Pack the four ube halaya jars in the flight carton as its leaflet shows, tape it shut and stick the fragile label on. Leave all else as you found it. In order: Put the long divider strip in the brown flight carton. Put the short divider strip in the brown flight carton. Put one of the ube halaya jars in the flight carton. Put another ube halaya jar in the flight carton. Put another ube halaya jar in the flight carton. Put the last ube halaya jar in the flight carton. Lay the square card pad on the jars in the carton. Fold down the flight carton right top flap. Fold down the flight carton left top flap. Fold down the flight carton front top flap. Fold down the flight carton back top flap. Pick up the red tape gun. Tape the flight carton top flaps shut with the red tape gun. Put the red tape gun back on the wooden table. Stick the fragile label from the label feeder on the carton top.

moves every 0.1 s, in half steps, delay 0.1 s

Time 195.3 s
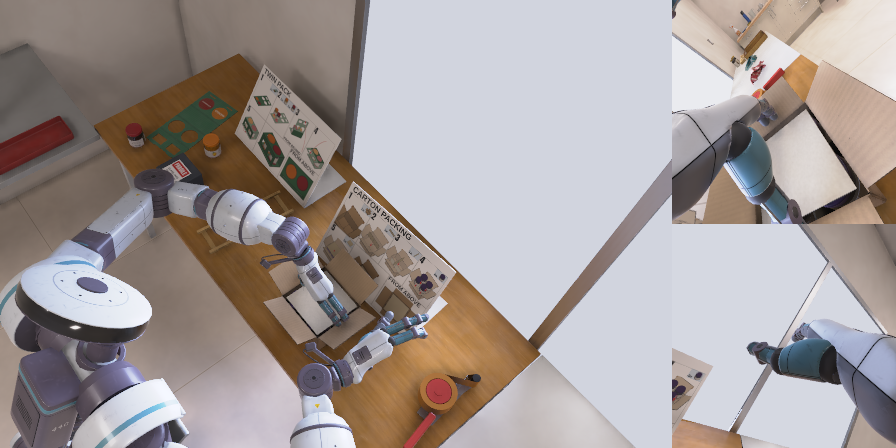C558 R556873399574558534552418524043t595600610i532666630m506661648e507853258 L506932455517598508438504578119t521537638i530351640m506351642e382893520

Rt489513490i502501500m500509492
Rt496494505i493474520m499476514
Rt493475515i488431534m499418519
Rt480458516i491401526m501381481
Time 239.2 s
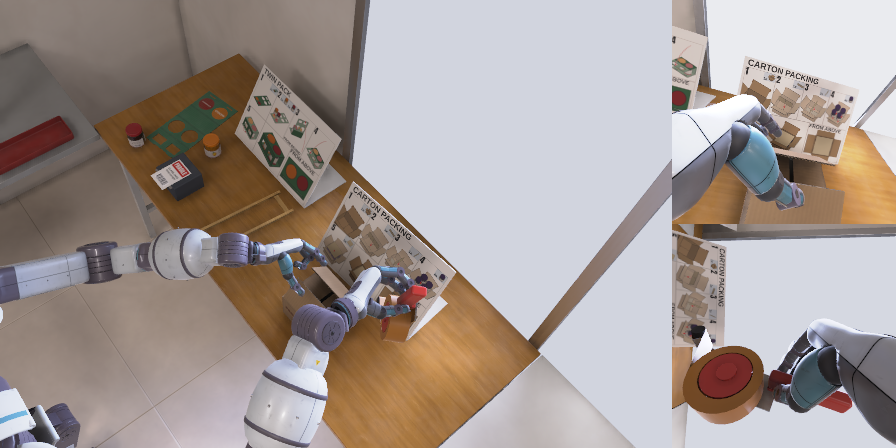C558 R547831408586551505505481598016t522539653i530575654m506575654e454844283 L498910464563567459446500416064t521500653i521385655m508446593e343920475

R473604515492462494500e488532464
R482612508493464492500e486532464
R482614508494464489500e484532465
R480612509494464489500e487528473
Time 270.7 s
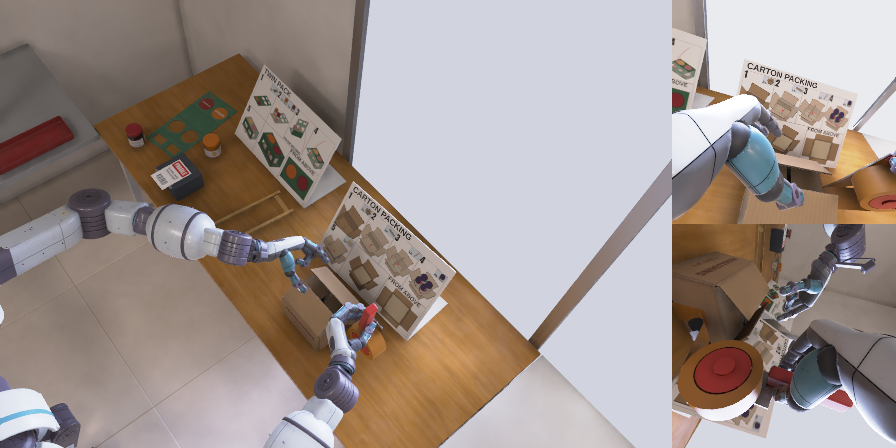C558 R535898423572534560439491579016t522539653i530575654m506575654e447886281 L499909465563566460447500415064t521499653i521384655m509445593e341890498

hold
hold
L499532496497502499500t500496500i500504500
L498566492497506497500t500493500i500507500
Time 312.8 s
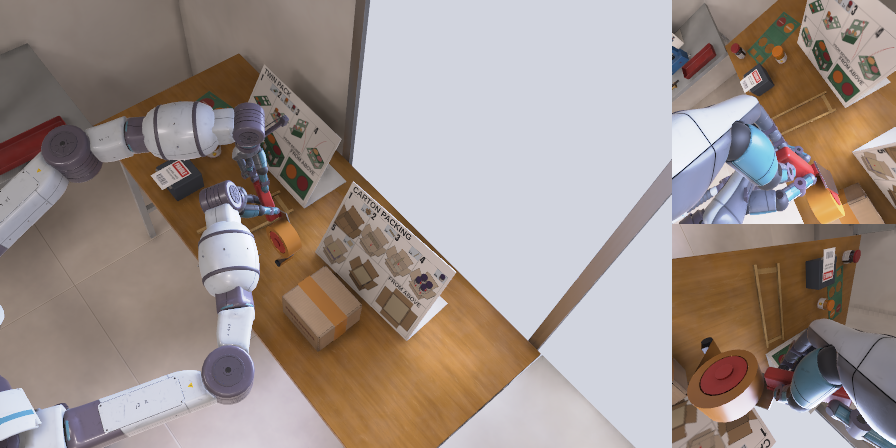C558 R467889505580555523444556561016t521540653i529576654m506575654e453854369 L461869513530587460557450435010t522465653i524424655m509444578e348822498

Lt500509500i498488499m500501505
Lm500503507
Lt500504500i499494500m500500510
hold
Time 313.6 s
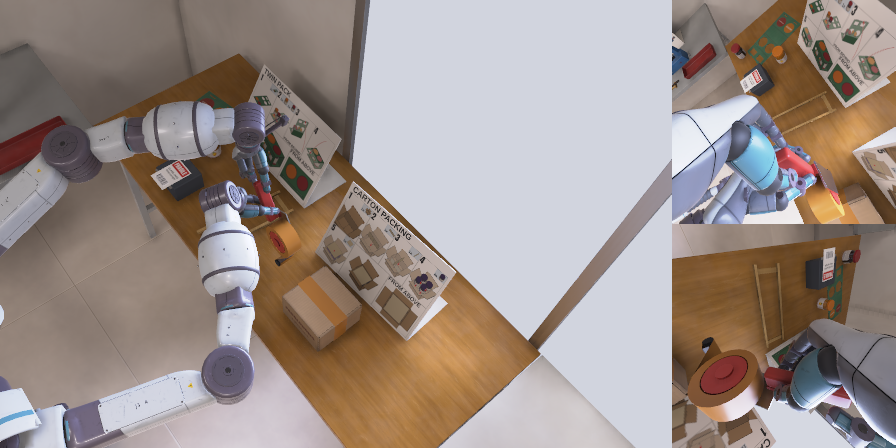C558 R467889505580555523444556561016t521540653i529576654m506575654e453854369 L461869513530587460558450435023t522473653i522411655m509446592e348822498

hold
L498496501t500503500i500498500
L492480509t500505500i500495500
L487462517
L483452520
L483456518e491476499
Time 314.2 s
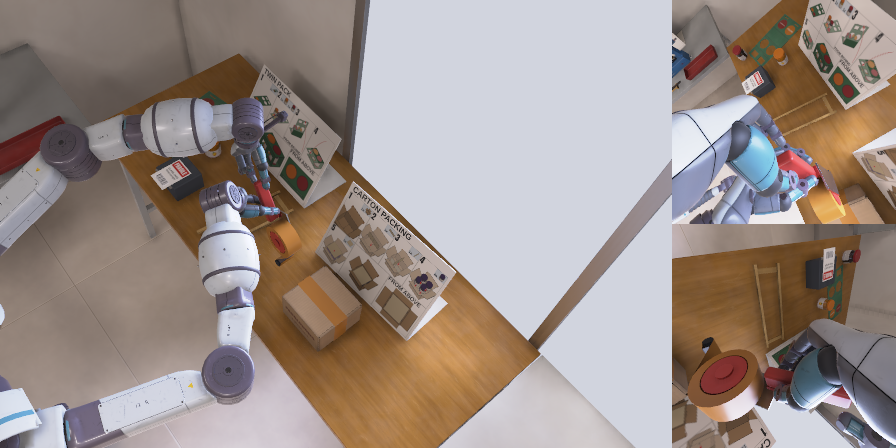C558 R467889505580555523444556561016t521540653i529576654m506575654e453854369 L459864515530587460558450435030t522477653i522407655m509446593e347820498

L489472512e493480498
hold
hold
L502500499
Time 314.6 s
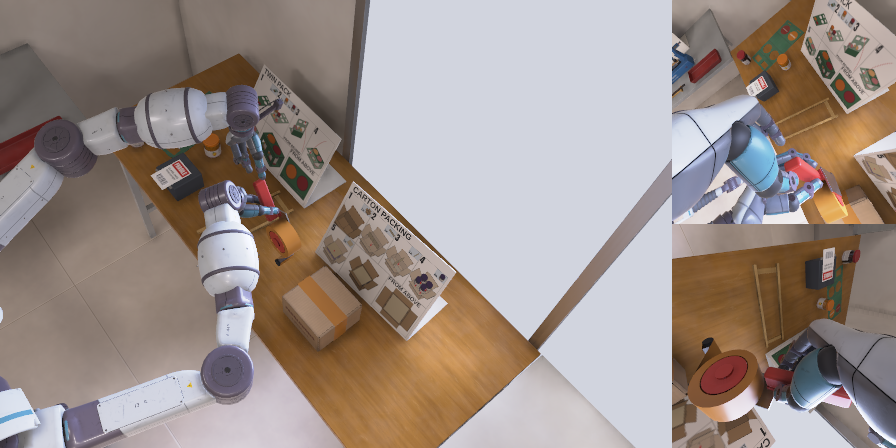C558 R466889505580555523444556561016t521540653i529576654m506575654e453854369 L457859517530587460558450435031t522477653i522406655m509446593e346817498

R503492497500502500500 L498500501501502497500t500497500i500501500
R524466477504512505500 L480506504510508491500t500495500i500505500
R549436457508524510500 L462514506518516484500
R562420444510530511500 L450516508523522480500t500499500i500501500
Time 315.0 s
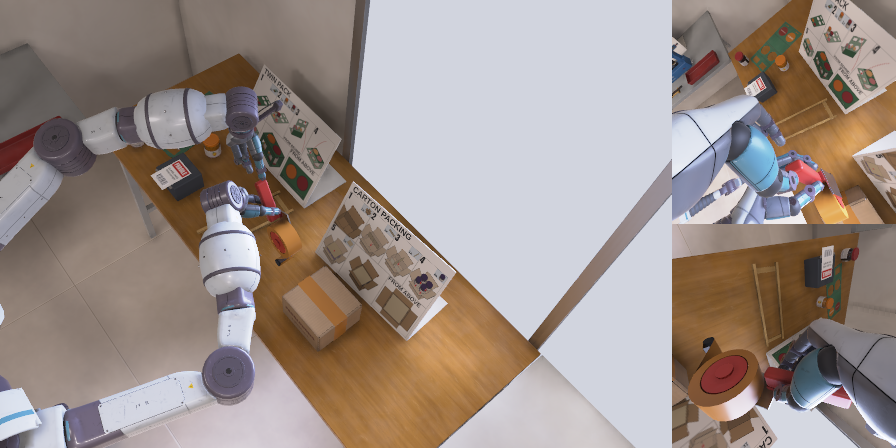C558 R470885502580557520446553565016t521540653i529576654m506575654e454852366 L455860518531587463553451431026t522474653i522409655m509446593e337817504

R564420443511532513500e514468460 L449516506523522480500t500492499i501507499m500500498
R565426443511532513500e513468462 L452516507523522480500t500501500i500501500m499500500
R568426444509532514500e510468461 L454518509521522481500t500498500i500503500
R571436441508532512500e509474463 L454520509521522481500t499503501i499498501m500500501
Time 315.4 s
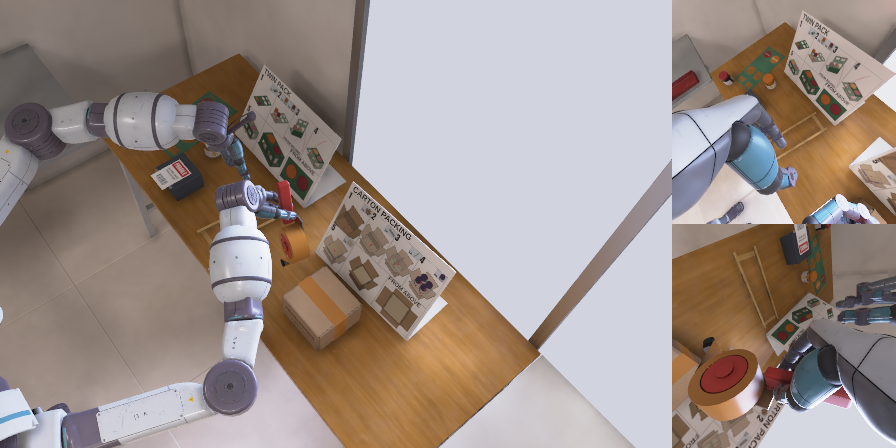C558 R483869489577564507458542580016t521540653i529576654m506575654e457846357 L446864520539588472534458416020t522470653i523413654m508446592e317819515

R571440441510532511500e508478461 L453520509522522478500
R574452436512532511500e510486459 L452520507522522478500t500501500
R575462433513532508500e510492453 L452520507521522481500
R580474430515532506500e510498448 L452520507521522481500
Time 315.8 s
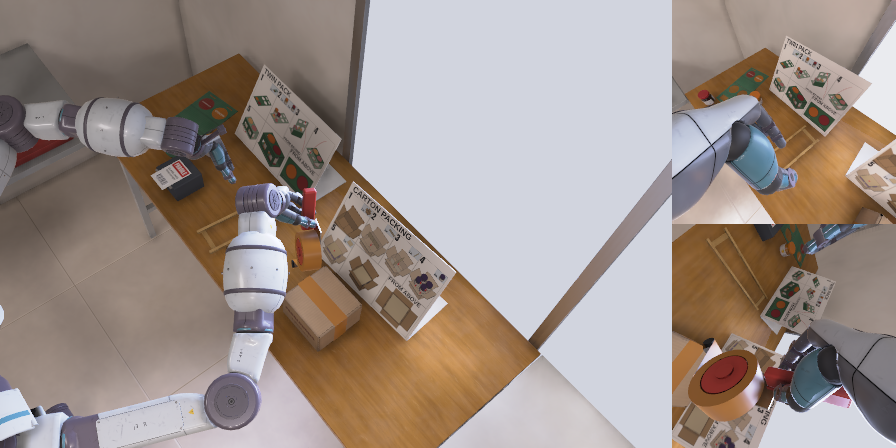C558 R500858474570571495476530593016t521540653i529576654m506575654e459843348 L435869523549585480511471405023t521472653i522411655m509446592e297823522

R582482429515534506500e509502449 L454520509523522480500
R584492428515534508500e508504447 L453522509523522480500
R584494428515532506500 L453520509522522478500e406528510
R585496424515532506500 L451524510520522479500
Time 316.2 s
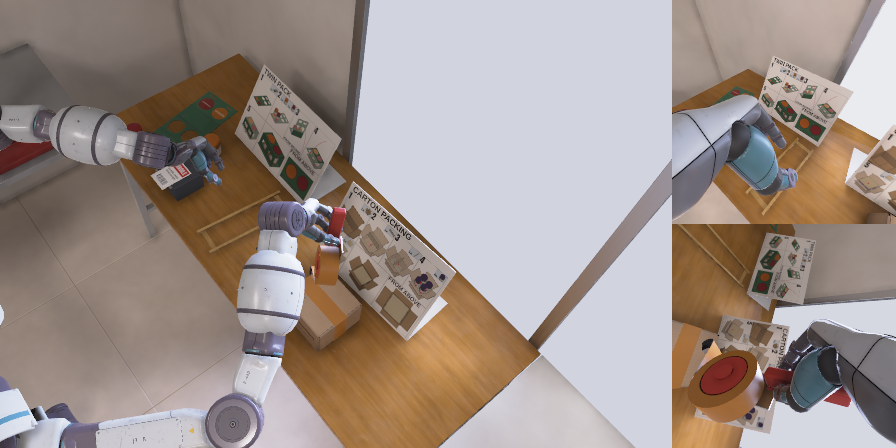C558 R516856461565575488496519598016t521540653i529576654m506575654e461844337 L427872525557581485495486401023t521472653i522411655m509446592e278829525

R585494424515532506500 L453520509520522479500
R587492425516534505500e501502458 L453518509522522478500
R585498426516534505500e500504460 L453524509523522480500
R585494426516534503500e500500462 L453522511522522478500
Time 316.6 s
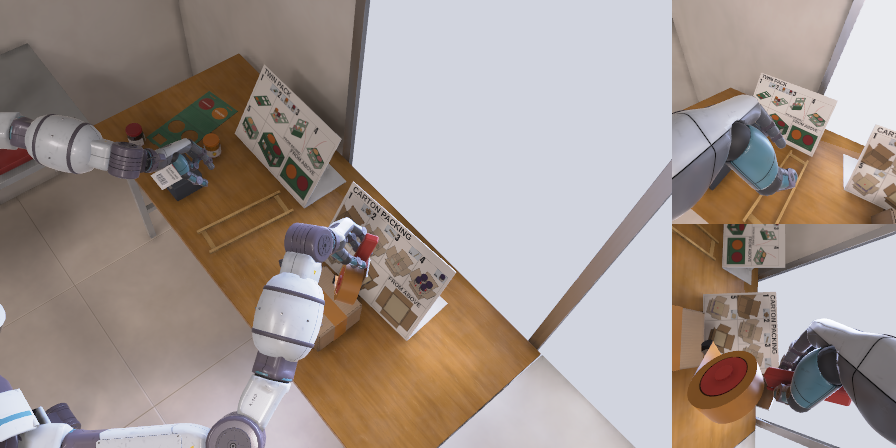C558 R534856444558579482519508598016t521540653i529576654m506575654e461846328 L418876527567574488478504403023t521472653i522411655m509446592e259836525

R585502424515534501500e501506464 L453528511520522479500
R585500426516534499500e500508468 L452524514522522478500
R584492428518534496500e499504471 L454518513522522478500
R579506428516534499500e499508477 L451524512522522478500
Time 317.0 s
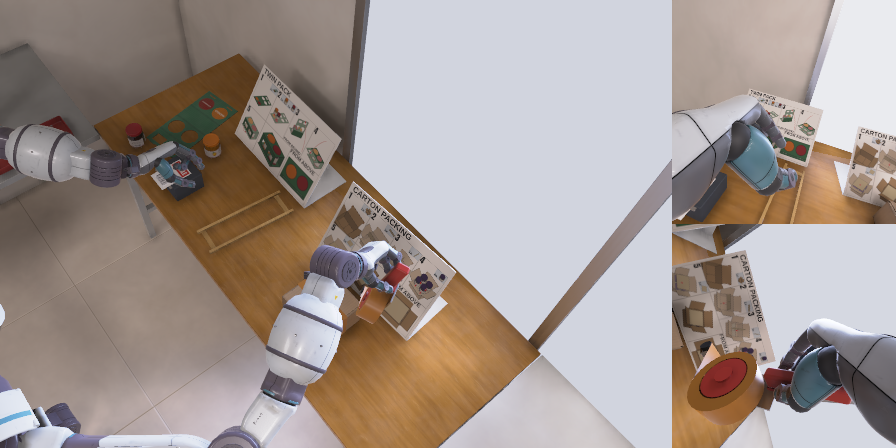C558 R551856429552583479543496590016t520540653i530576654m506575654e461847322 L409880529575565489465524409023t521472653i522411655m509446592e242845522

R576518431516534499500e498516480 L453526511522522478500
R571526439516534497500e496520482 L456522512522522478500
R564540443515534493500e498524482 L458524512519520481500
R559556449514534491500e499528484 L470520510511514488500
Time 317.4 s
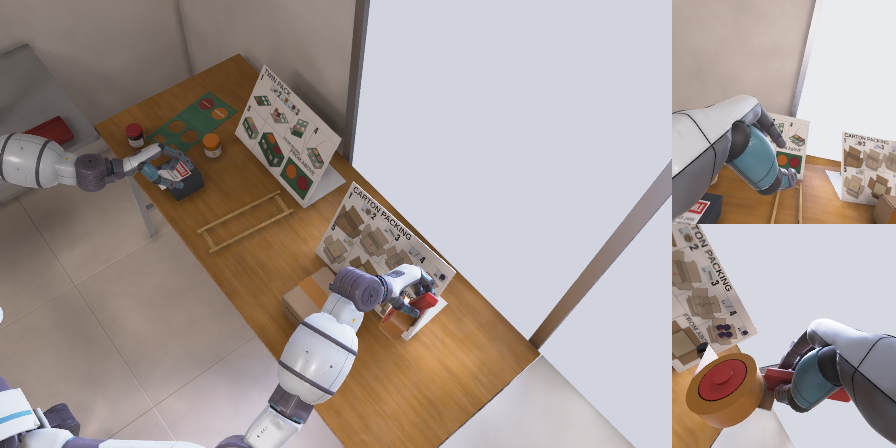C558 R567861414547585476564486576016t520540653i530576654m506576654e461851318 L400884531582556486457544421023t521472653i522411655m509446592e229853518

R558564452514534491500t503532487i500480492m501490496e499530490 L487508506504506494500
R555576455514534491500
R551586456514534491500
R550588459514534491500
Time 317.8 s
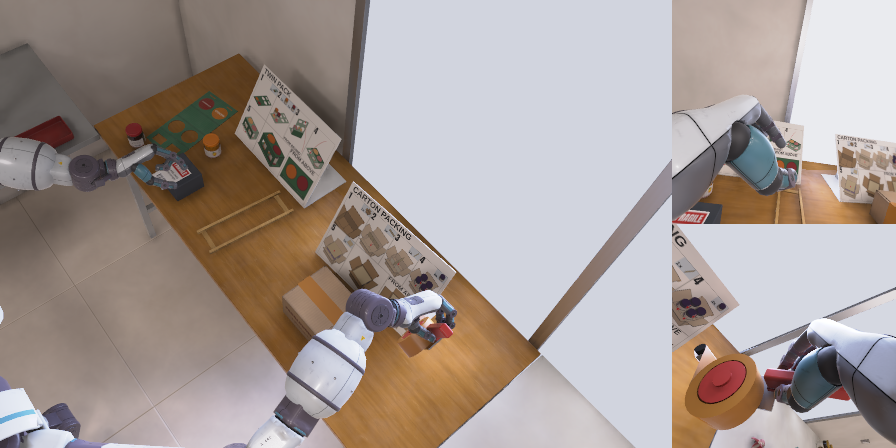C558 R579876403545585472579475555016t519540653i531575654m506576654e461858317 L397886532583553485455549425023t521472653i522411655m509446592e227854517

R548586459514536491500
R548586459516536491500e497536522 L498500501
R548586459516534491500e497534528
R543584465512530492500e495534535
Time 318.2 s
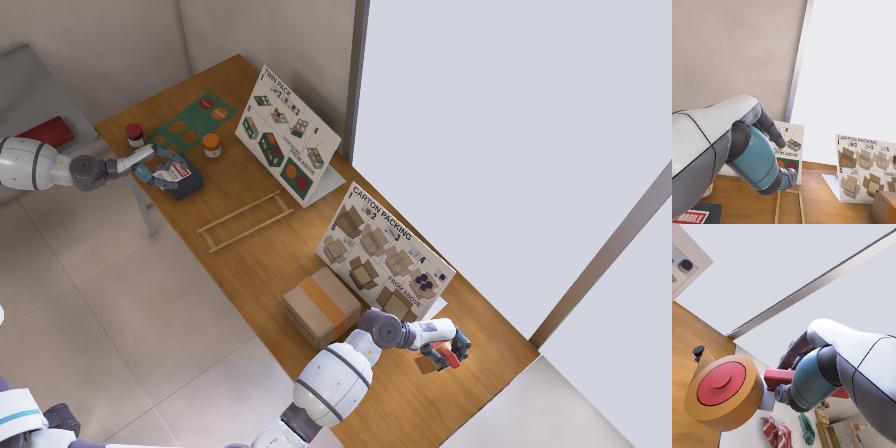C558 R589895394543585470589466530016t519540653i531575654m506577654e460866322 L397886532583553485455549425023t521472653i522411655m509446592e227854517

R535582472510526492500t505532488m500489496e493534538
R520576485506518494500e493530532
R508566493
R498556494506504500500
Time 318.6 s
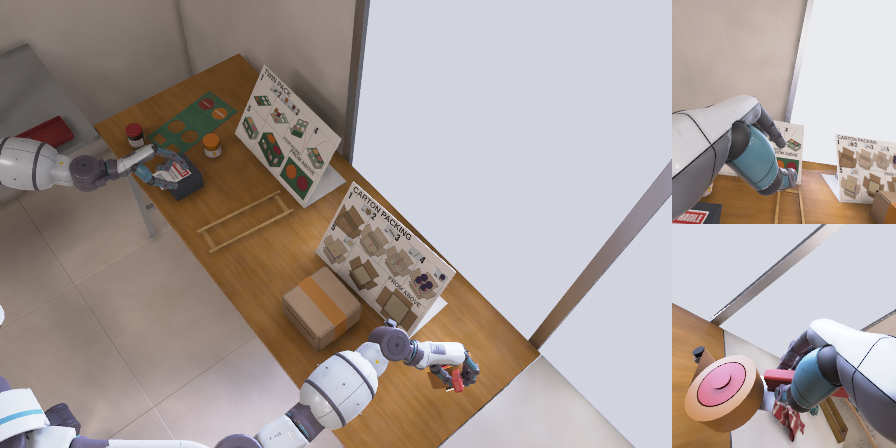C558 R596912388541586468591461513016t519540653i531575654m506577654e459872328 L398886532583553485455549425023t521472653i522411655m509446592e227854517

R498546486513506502500
R500534473523510505500
R499528465532514508500
R498522461537516509500t506532487
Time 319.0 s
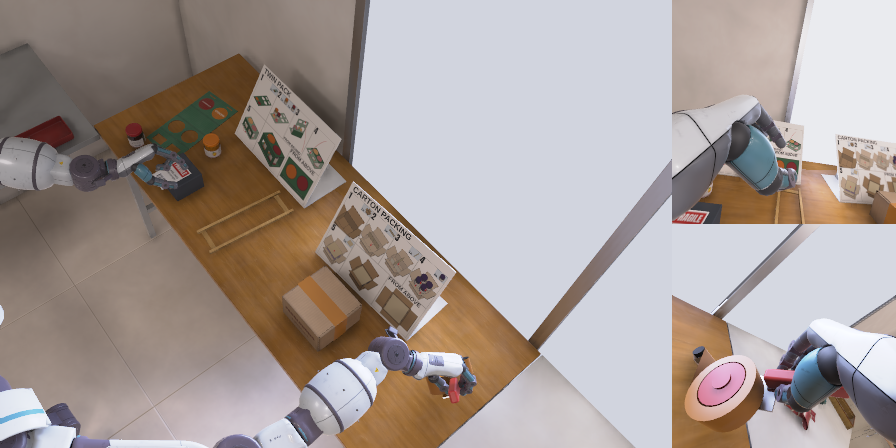C558 R596922384537590476593463503016t519540653i531575654m506577654e458877325 L397886532583553485455549425023t521472653i522411655m509446592e227854517

R493524465537516509500
R490528463536516507500
R487534466538516507500
R485536467537516505500e493520447
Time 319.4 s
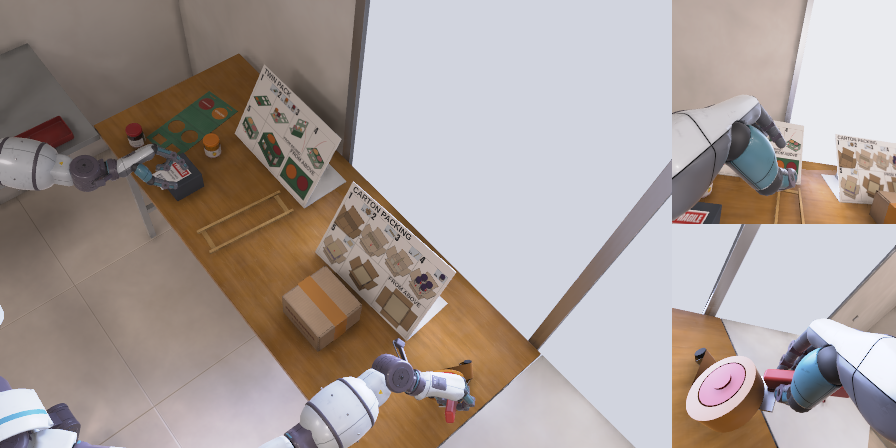C558 R594928377530595496594470483016t520540653i531575654m506576654e457881316 L397886532583553485455549425023t521472653i522411655m509446592e227854517

R484536471537516505500
R481540473537516503500
R476546478537516503500
R475548481536516501500t507532487
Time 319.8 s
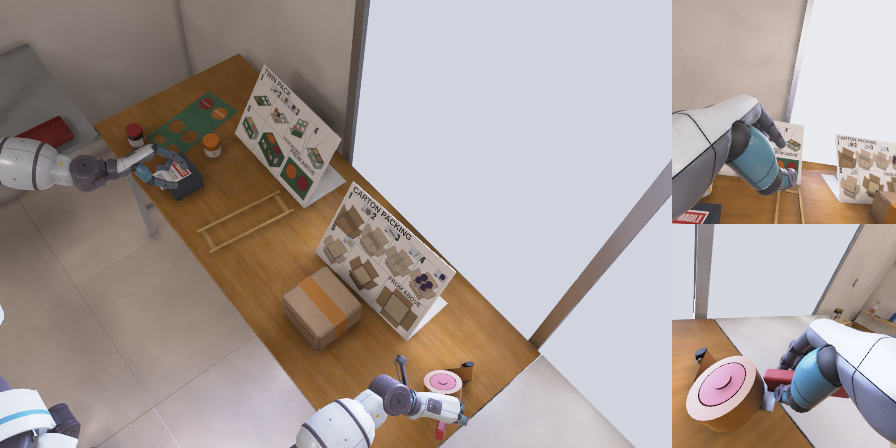C558 R590937372529594517591478465016t520540653i531575654m506576654e454887305 L397886532583553485455549425023t521472653i522411655m509446592e227854517

R476548485536518501500
R475550487537516498500
R473552494537516496500e479536461
R472554497535516497500e478534465
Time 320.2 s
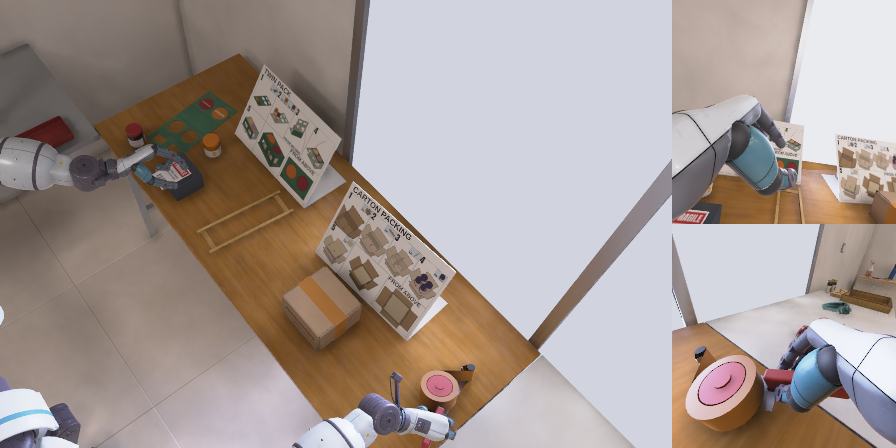C558 R585947370533587537586488450016t520540653i531575654m506576654e449895297 L397886532583553485455549425023t521472653i522411655m509446592e227854517

R473550500533514498500
R481534500523510499500
R492512501510504499500
hold
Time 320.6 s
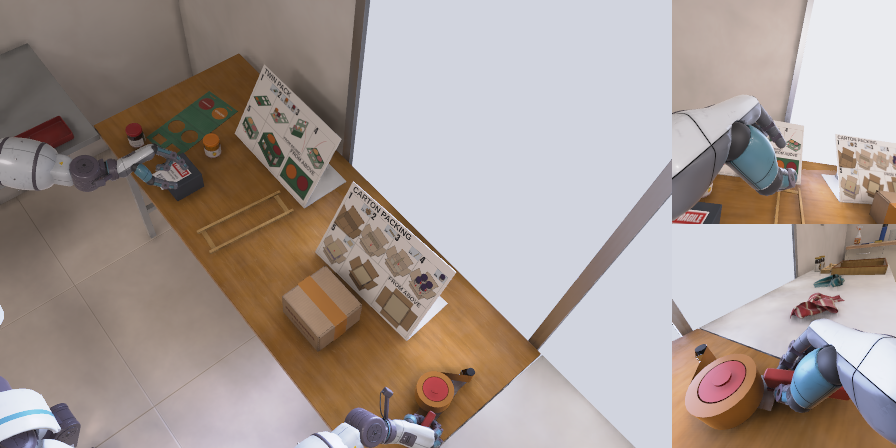C558 R581956371539578549581497441016t520540653i531575654m506576654e445900293 L397886532583553485455549425023t521472653i522411655m509446592e227854517

hold
Rt508532487
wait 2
R502498499
hold
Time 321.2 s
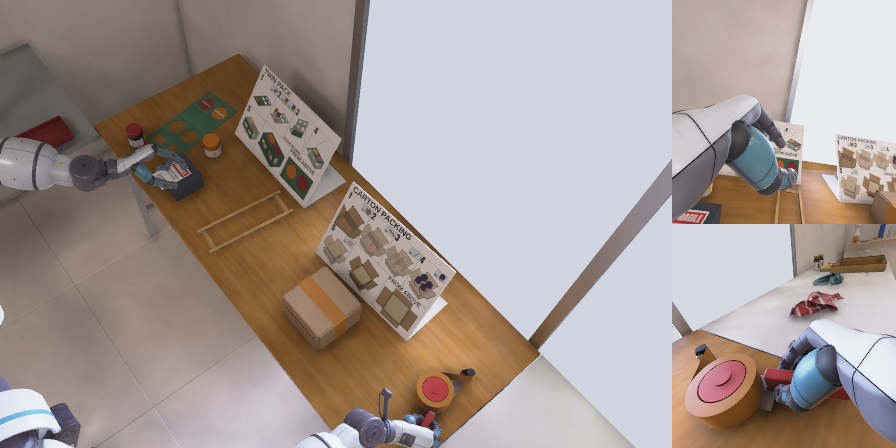C558 R581956371539578549581497441016t521540653i531575654m506576654e446900293 L397886532583553485455549425023t521472653i522411655m509446592e227854517

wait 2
R500498500t504518494i499489496m500494497
Rt500502500i500499500m500499500
Rt500499500i500501500m500501500
hold
Ri500501500m500501500
Rt501500500i500501500m500501500
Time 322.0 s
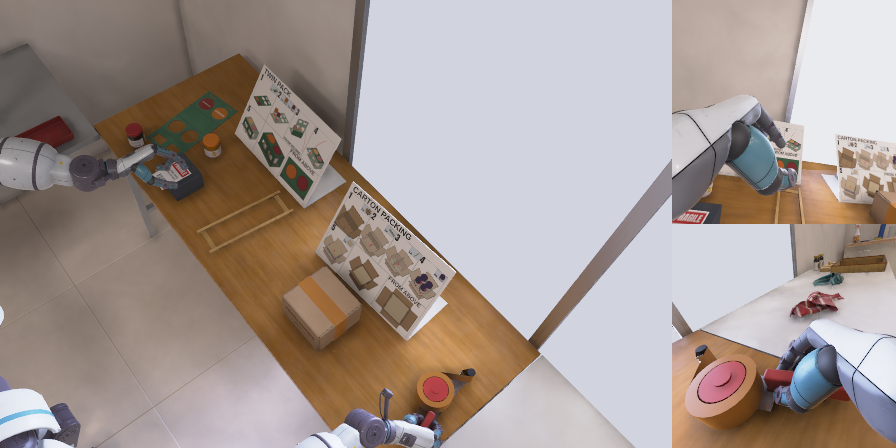C558 R582955371539578549581497441020t520537653i531577654m506578654e446900293 L397886532583553485455549425023t521472653i522411655m509446592e227854517

Rt501497500i500504500m500505500
Rt501491500i500510500m500508500
Rt501488499i499513500m500511500
Rt500488500i499513500m500511500
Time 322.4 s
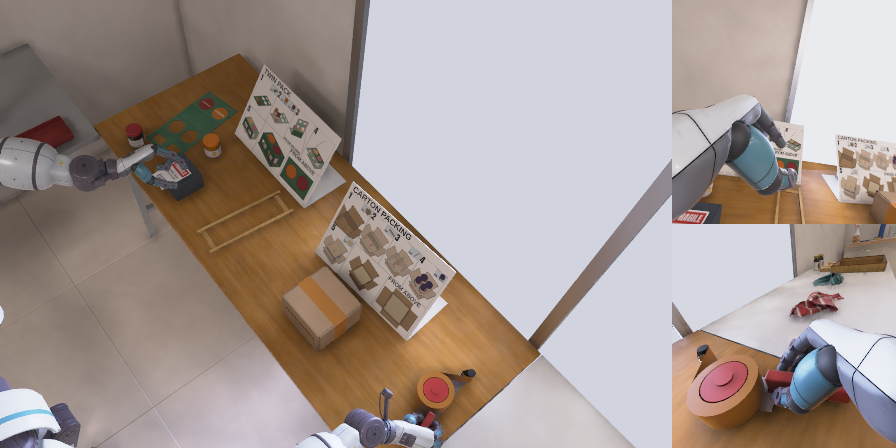C558 R582955371539578549581497441031t521532653i531584654m506584654e446900293 L397886532583553485455549425023t521472653i522411655m509446592e227854517

Rt500490500i499511500m500511500
Rt500493500i500508500m500508500
Ri500504500
Ri500501500
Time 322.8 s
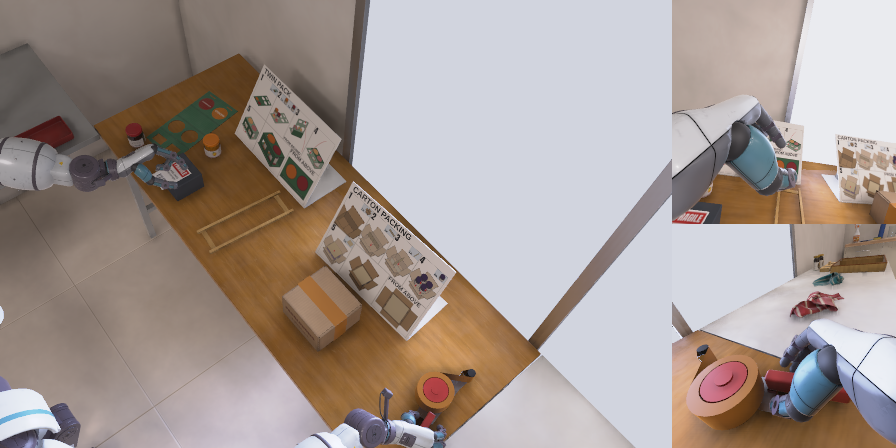C558 R582955371539578549581497441056t521520653i530597654m506596654e446900293 L397886532583553485455549425023t521472653i522411655m509446592e227854517

Rm500501500
hold
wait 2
R500464500 L478522509511492503500t500498500i501503499
R500426500 L458544520521484508500i501505499
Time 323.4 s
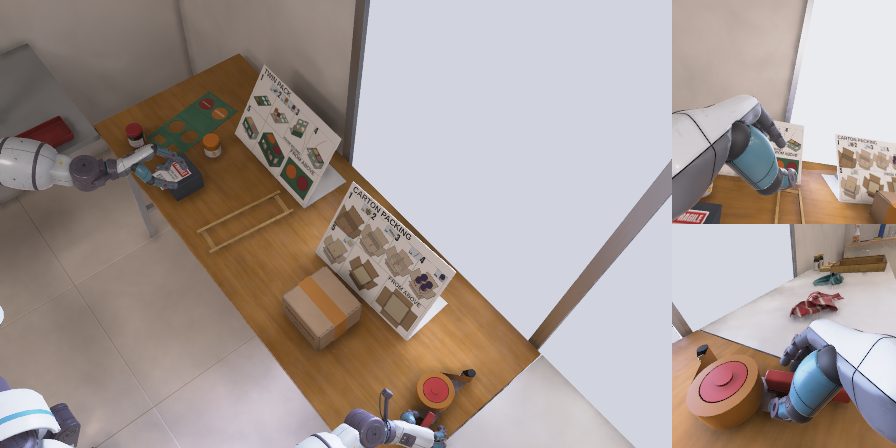C558 R582954371539578549581497441058t521519653i530597654m506597654e446899292 L396887533583554488456550425023t521472653i522412655m509446592e226855517

R497402499e510462478 L445554524526480508500t501491499i502511498m500500498
R492406501e510462478 L447554524528482508500t500498500i500501500m500500501
R481416506497496497500e503468470 L449556523528482510500t500495499i500503499m500499500
R464430512493492492500e498476461 L451558522528480510500t499503501i499495501m500500501
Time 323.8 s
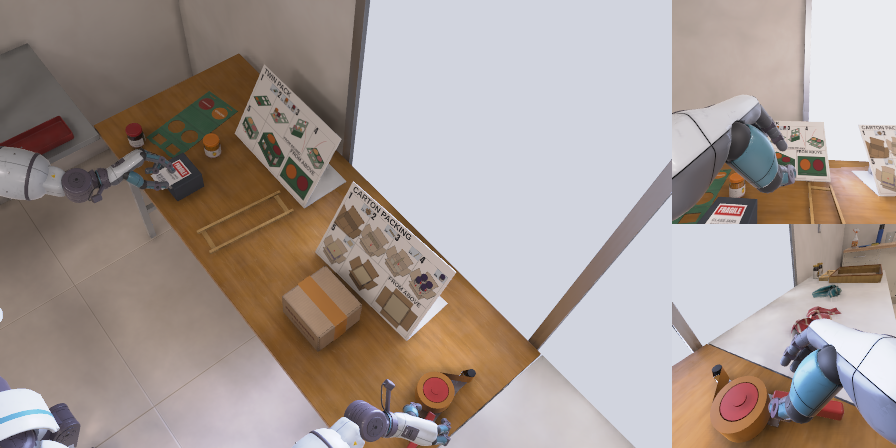C558 R580934371540578549581495442058t521519653i530597654m506597654e447892287 L385899539580559511463562431015t522467653i523417654m509446592e220856514

R438442522487488485500e487480447 L451554524528480510500
R416450527482484478500e483482440 L449556525527480510500
R403454532479480475500 L449556525526480508500t500501500
R401456532479478475500 L449558525528480508500
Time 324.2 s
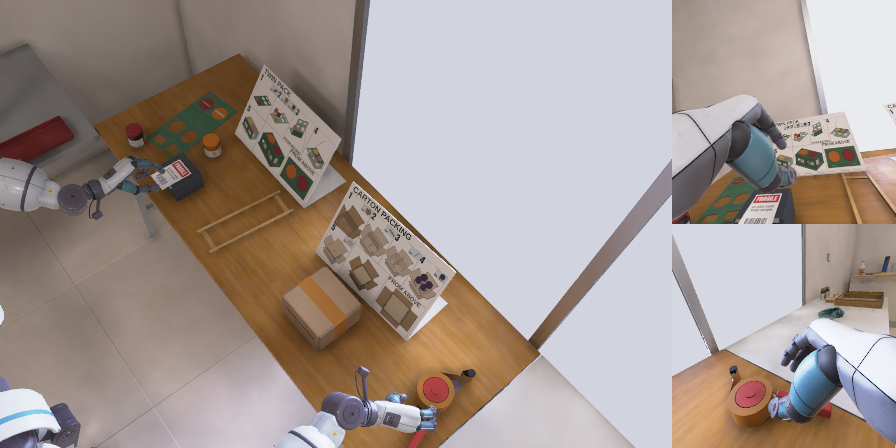C558 R565922376546577544584477452058t521519653i530597654m506597654e444888276 L374911545573560533468573439019t521469653i523415655m509446593e218858512

R399458533482478476500 L451558524528482510500
R400460535482478476500 L452558526528482510500
R401458532480480477500e488476462 L452560526528480510500
R401460532479480475500e489474468 L451560524527480510500
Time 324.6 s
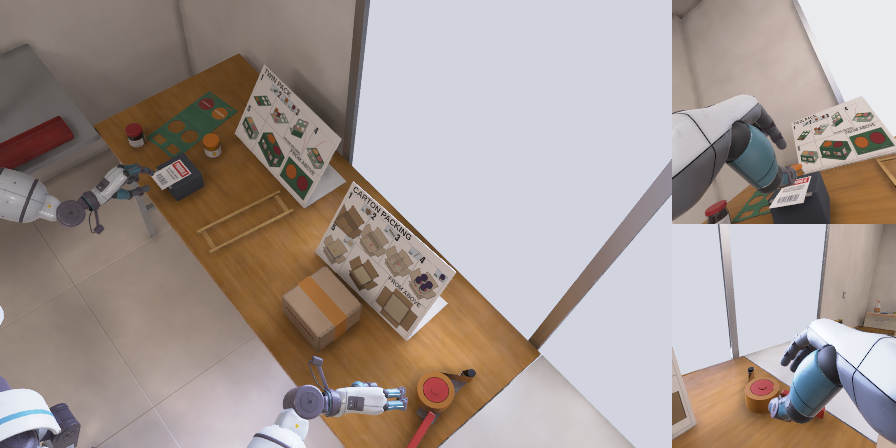C558 R544913383553575540584456469058t521519653i530597654m506597654e440884266 L363923552564555555471582451019t521469653i523415655m509446593e219862512

R402456534481480475500e490476470 L452558526526480508500
R399458533480478477500 L455554523526482508500
R401458532480478477500 L471538516516488505500
R401458532479480475500 L491514505507494502500
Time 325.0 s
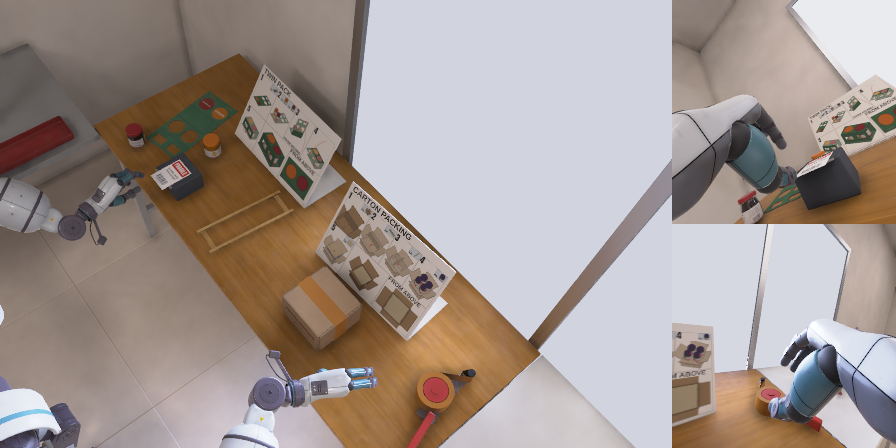C558 R521902390562569537577436491058t521519653i530597654m506597654e438880261 L354933557554547570472588462019t521469653i523415655m509446593e222867513

R401460532481480475500
R401460530481480475500
R401458530479480475500e499482490 L500500500
R401456532479480475500
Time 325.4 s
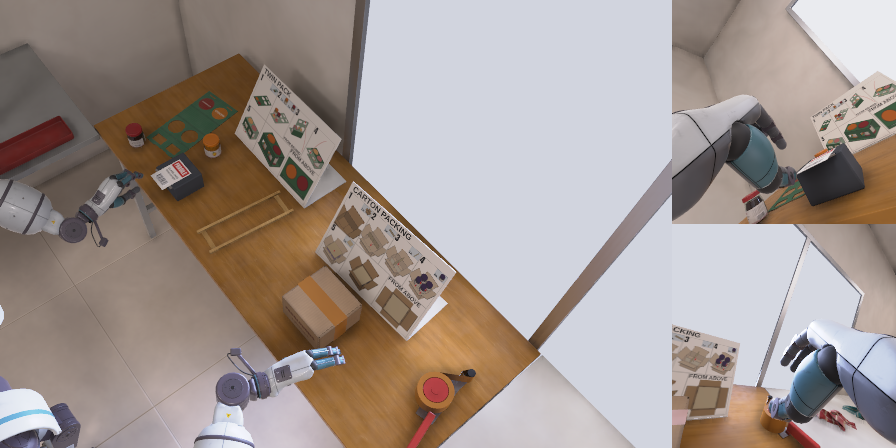C558 R503894396568563536565425509058t521519653i530597654m506597654e437878258 L354933557553547571472588463019t521469653i523415655m509446593e223867514

R403456532479478475500
R409462530482480476500
R443476519489488485500
R479492507
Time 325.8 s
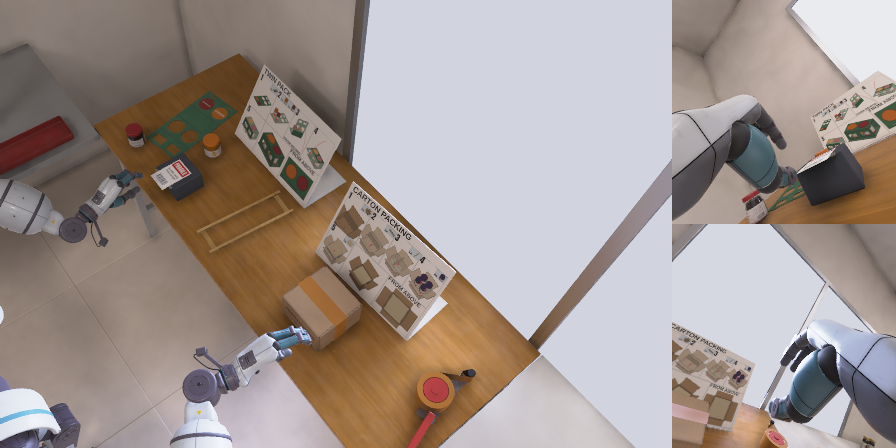C558 R486886402573557537551418525058t521519653i530597654m506597654e437877258 L354933557553547571472588462019t521469653i523415655m509446593e223867514

R501500502
hold
hold
hold
L516516510500498500500
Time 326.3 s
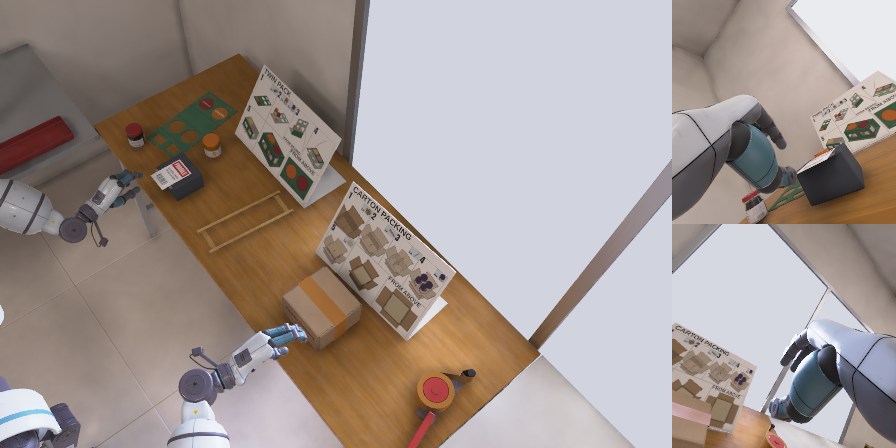C558 R486886402573557537551418526058t521519653i530597654m506597654e437877258 L354933557553547571472588462019t521469653i523415655m509446593e223867514

L533530519500496500500t500494499i500505499m500500499e546518519
L545538523500496500500t500499500i500501500m500500501
L543534524500496500500t500497500i500503500m500499500
L534526520t501491498i501509498m500500498
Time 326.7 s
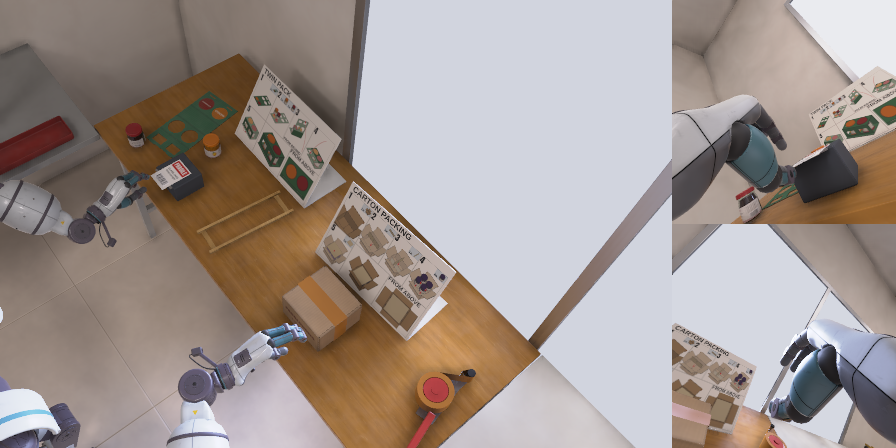C558 R486886402573557537551418526058t521519653i530597654m506597654e437877258 L361939561552547572473588462015t521467653i523417654m509446592e233872517

L530512520t500499500i500501500m499500500
L528504520t500502501i500498501m500500501
L524504522
L515502514
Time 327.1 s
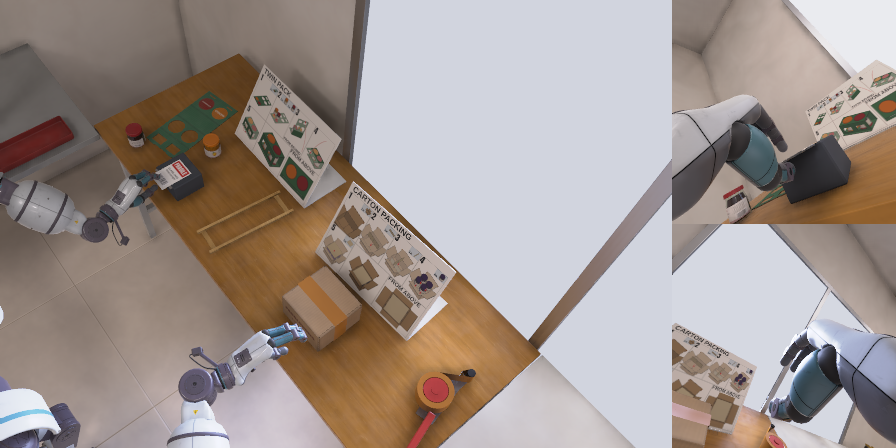C558 R486886402573557537551418526058t521519653i530597654m506597654e437877258 L367941565551547572473588461013t521465653i523418655m508446593e238875518

R500500500 Lt500501500
L500500500
hold
Lt500497500i500503500
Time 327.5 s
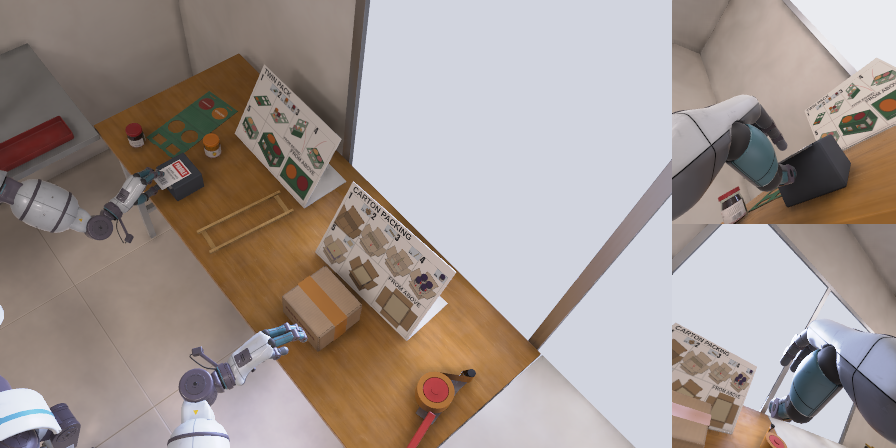C558 R486886402573557537551418526058t521519653i530597654m506597654e437877258 L369942567551547572473588461016t521467653i523417655m509445593e239875519

Lt500494500i500506500
Li501507500
Lt500495500i501507500
Lt500495500i501507500
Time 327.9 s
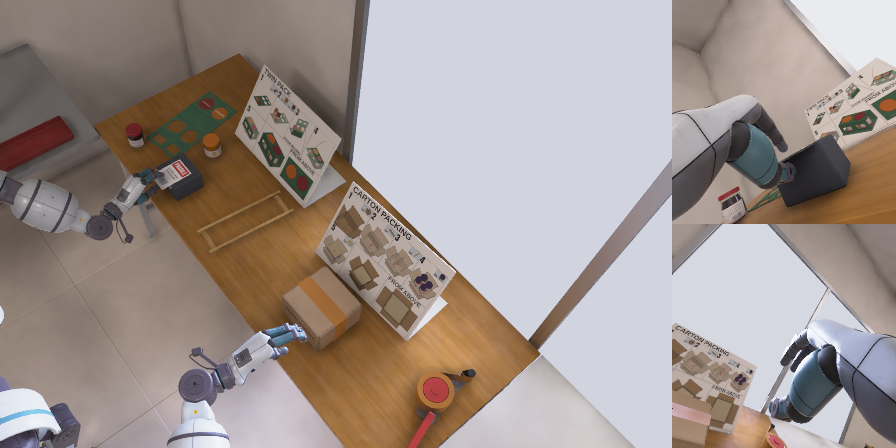C558 R486886402573557537551418526058t521519653i530597654m506597654e437877258 L369942567551547572473588461007t521462653i524423655m509445593e239875519

Lt500495500i501506500
Lt500495500i501507500
Lt500495500i501507500
Lt500495500
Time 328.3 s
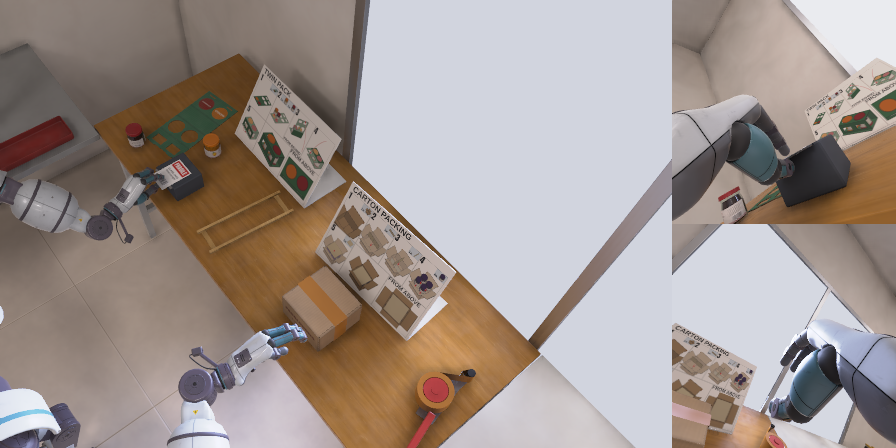C558 R486886402573557537551418526058t521519653i530597654m506597654e437877258 L369942567551547572473588461000t522456653i525430656m509445593e239875519

Lt500495500i500503499
Lt500494499
Lt500495498i501508498m500500499
Lt501490496i502512496m500501496
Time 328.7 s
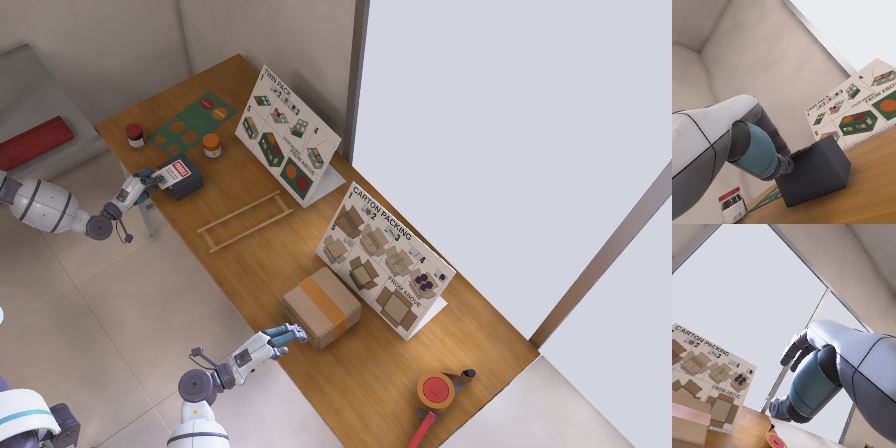C558 R486886402573557537551418526058t521519653i530597654m506597654e437877258 L369942567551547572473588461000t521454654i525434655m509445593e239875519

Lt502486494i503516494
Lt501487495i503517494m500500496
Lm500500496
Lm500500496
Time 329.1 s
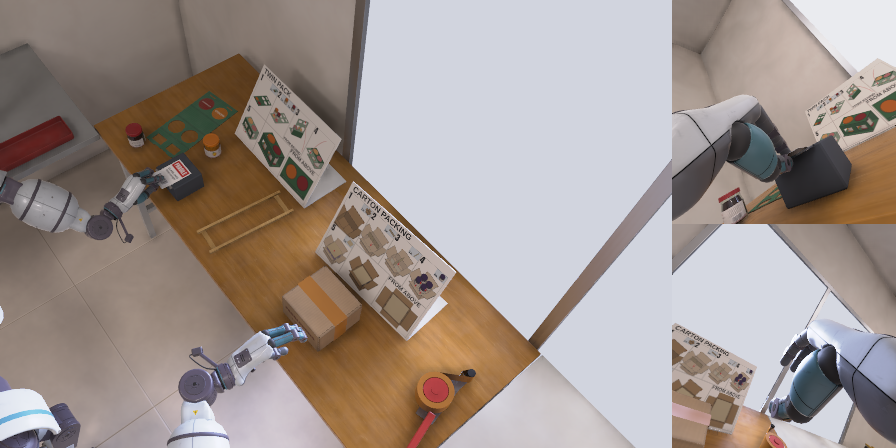C558 R486886402573557537551418526058t521519653i530597654m506597654e437877258 L369941567551547572474589462000t522451652i525434656m509446588e239875519

Lt501489497m500500496
Lm500500496
L499502496
L491494490m500500496
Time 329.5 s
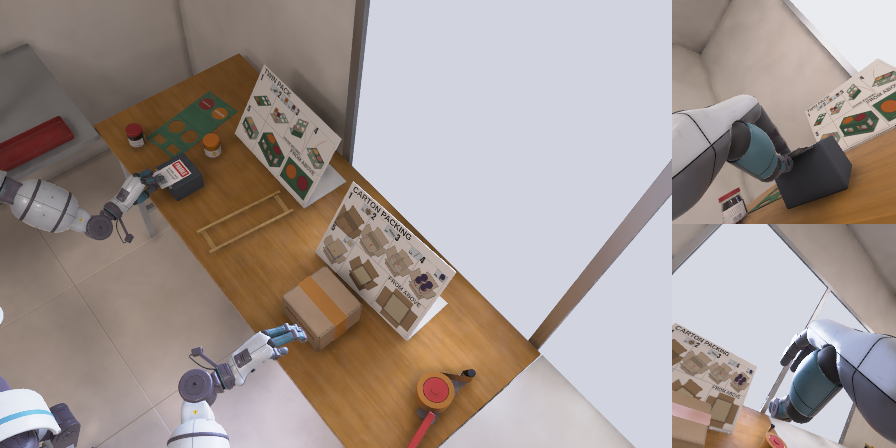C558 R486886402573557537551418526058t521519653i530597654m506597654e437877258 L369941567551546572474589462000t522451653i525434656m509446583e239875519

L479486482
L470476474
L470466474m500499498
L480456483e471470495
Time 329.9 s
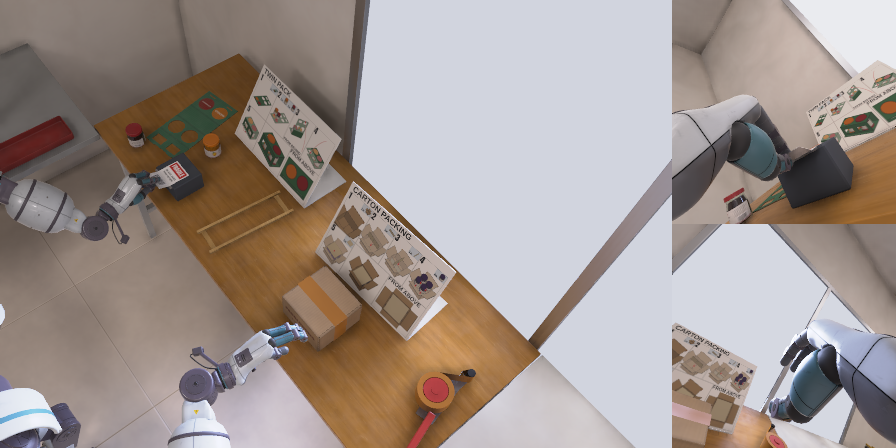C558 R486886402573557537551418526058t521519653i530597654m506597654e437877258 L364938563551547572473588461000t521451653i526436655m509446580e233872517

L488448489
L491440492
L491438492
L491434492
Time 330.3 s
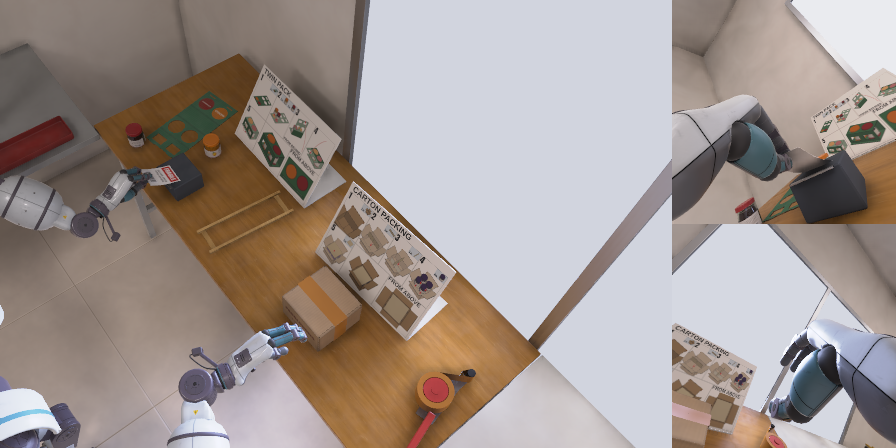C558 R486886402573557537551418526058t521519653i530597654m506597654e437877258 L361927561551547572473588461000t521451653i526436655m509445579e226866515

L491434492
L491434492
L492438494
L495460497
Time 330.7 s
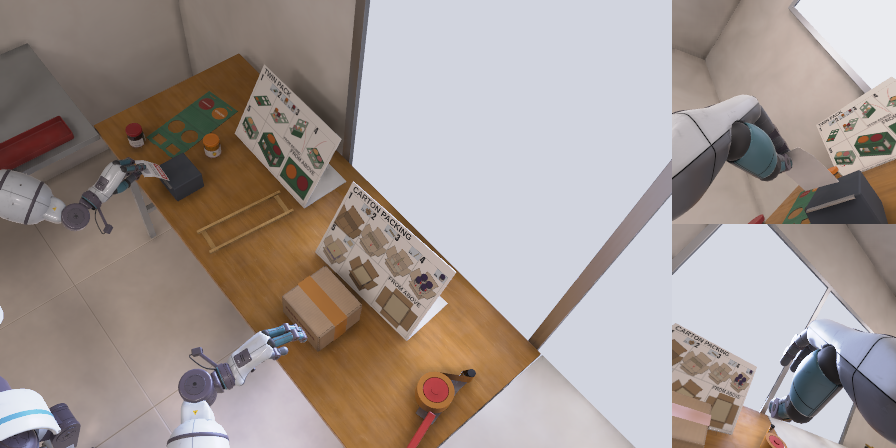C558 R486886402573557537551418526058t521519653i530597654m506597654e437877258 L359913559551547572473588461000t521451653i526436655m509445579e219861513

L499486498500500500500
hold
hold
L500500500
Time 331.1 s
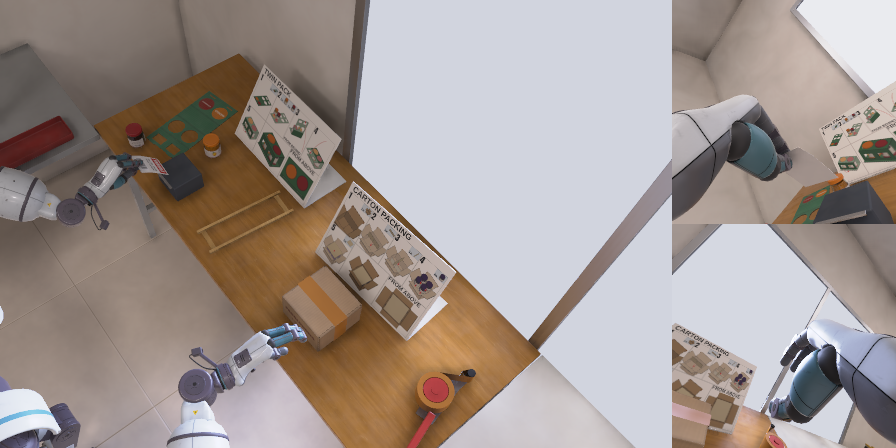C558 R486886402573557537551418526058t521519653i530597654m506597654e437877258 L359909559551547572473588461000t521451653i526436655m509445579e219861512

hold
Rt506502501i500505500m500501500
Rt535519499i501520499m500515503
Rt561546484i505555486m500547500
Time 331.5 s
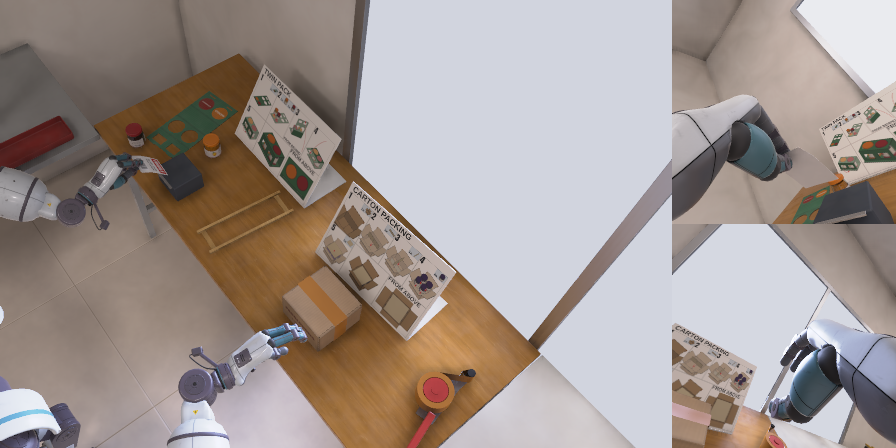C558 R486886402573557537551418526058t524520653i530600654m506598655e437877258 L359909559551547572473588461000t521451653i526436655m509445579e218861512

Rt562572463i507567473m500573485
Rt529583446i506555469m500572471
Rt494569451m500546472 Lt503489496i502514495m500499500
Rt482540470i501510490
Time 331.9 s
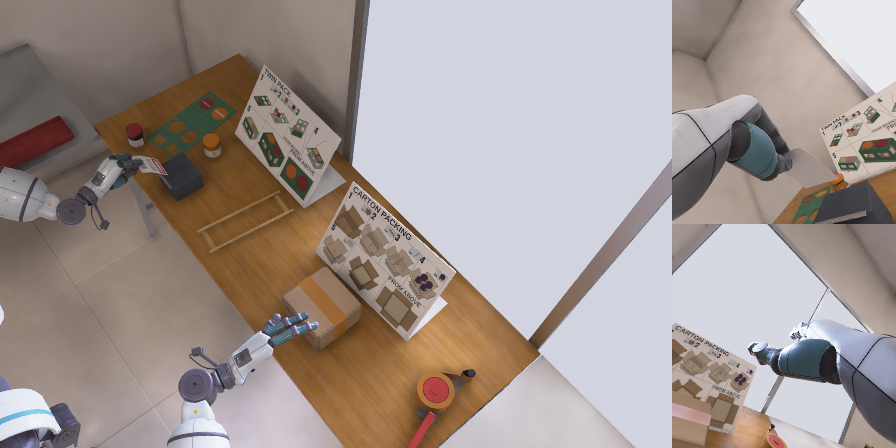C558 R486886402573557537551418526054t593599612i536670628m506677638e437877258 L359909559551547572473588461000t521451653i526436655m509445579e218861512

Rt491513490i499499502m500504496 Lt503490496i502513495
Rt496493507i492472523m500475518 Li502512495
Rt491474516i488432536m499417525 Li502511496
Rt477458516i490401528m501378488 Li502511496
